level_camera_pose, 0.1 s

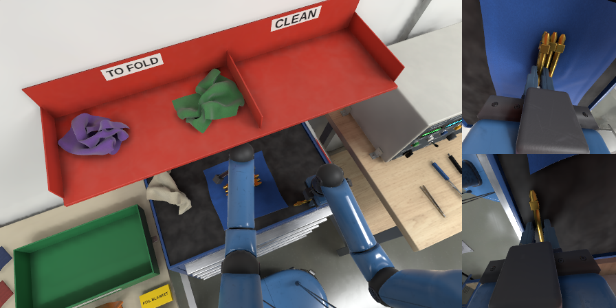R 269 977 296, 0 100 -1, -33 0 94, 22. L 16 959 363, 0 100 0, 34 0 -94, 10. Base. Camera 991, -2 90 44, 100 2 0
R567744324500600499467500594022 L504740341500600500534500406010 B500500500

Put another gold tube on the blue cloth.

L504740341500600500534500406000
